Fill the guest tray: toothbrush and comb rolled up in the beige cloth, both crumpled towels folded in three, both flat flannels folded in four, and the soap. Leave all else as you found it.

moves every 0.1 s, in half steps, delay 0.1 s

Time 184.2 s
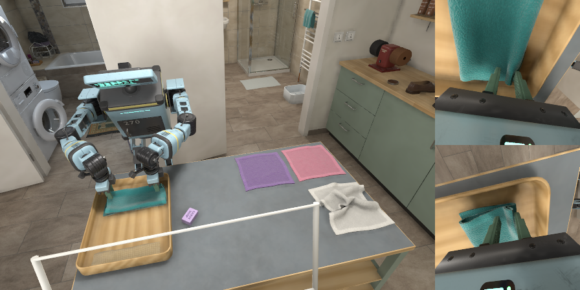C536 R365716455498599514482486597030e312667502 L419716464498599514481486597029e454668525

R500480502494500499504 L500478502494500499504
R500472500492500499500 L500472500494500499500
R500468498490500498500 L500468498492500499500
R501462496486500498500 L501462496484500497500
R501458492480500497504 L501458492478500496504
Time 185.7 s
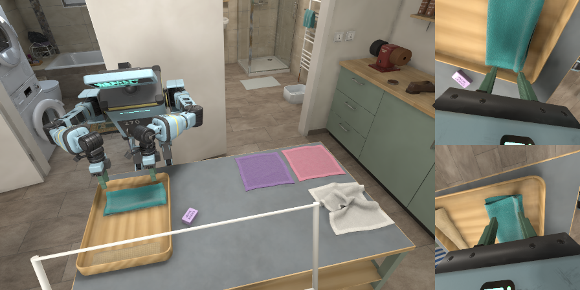C536 R366696452502599486482514597044e302657503 L419696461503599486481514597043e463657529

R501504543506500487500e461506504 L485504542502500514500
R501504555511498484497e452514506 L479504553503500519497
R503504565511498482500e452518506 L475504561505502521500
R504506572514498480500e448524509 L474506567504502523500
R504506572514498478500e447524511 L474504569504502525500
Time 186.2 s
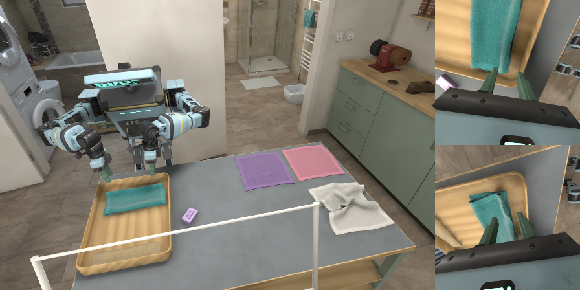C536 R366697464515599493482510598041e292660504 L414697472489599488481509598040e473662532

R502506571514498480500 L474504569506502523500
R503504567514500480500 L473504564506502523500
R502504561511500482497 L476504557505500521497
R500502547508498487500 L482502544504500515500
R501502533506498491500 L489500531502502511500
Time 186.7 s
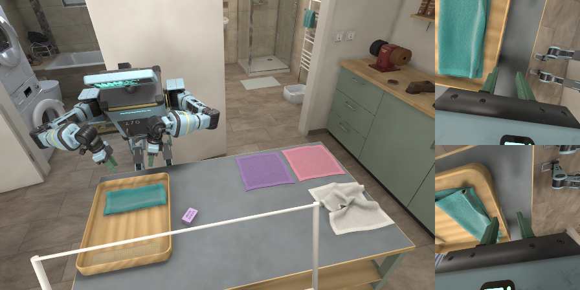C536 R367698483533594504482502598038e279666507 L408699490468594492481502598037e484669539

R501502516 L493502517
R501502504502500498500 L499502504502500502500
L500500500
R500500500
B501500500
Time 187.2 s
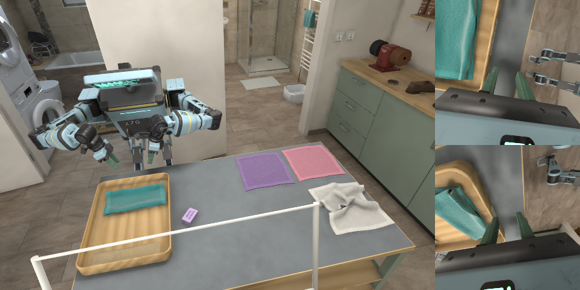C536 R367699487537593507482500598038e277668508 L406699494463593493482500598037e486671541

B509500500
B524500500
B540500500
B550500500
B551500500
